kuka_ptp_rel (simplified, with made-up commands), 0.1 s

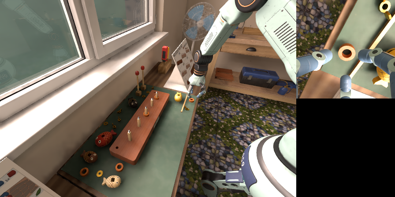R joints 49 43 101 14 31 -59, 306 -388 63, 0 1 -100, 100 -3 0, 43, tips 0 -30 146, 25 15 147, -26 15 146. Torso joints 254. Base. Camera 291 363 592, 32 -71 -63, -92 -40 -1

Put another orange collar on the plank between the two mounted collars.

PTP_REL {A1 -0.25, A2 1.21, A3 -0.53, A4 0.22, A5 -0.68, A6 -0.02}
GRIP(43.6)
